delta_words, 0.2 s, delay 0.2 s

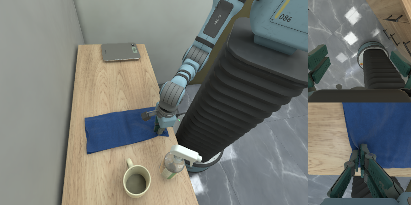R 95 556 287, 0 100 -1, -25 1 97, 2. L 448 370 -40, 0 100 0, -90 0 45, 120. Camera 1374, 10 79 61, 99 -13 0

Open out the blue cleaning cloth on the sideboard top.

R left 2 up 23 away 5 tipaway 0 open 1 L left 1
